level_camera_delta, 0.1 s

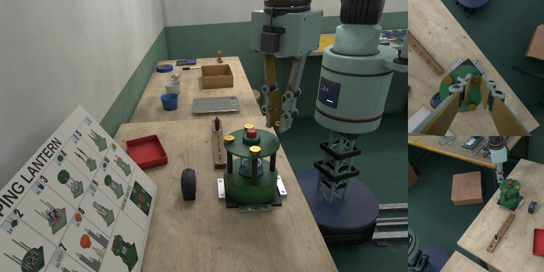R 159 319 625, 0 100 0, 68 0 -73, 23. Base. Camera 525, -3 49 87, 100 6 0

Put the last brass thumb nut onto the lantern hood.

R499502499500500500497
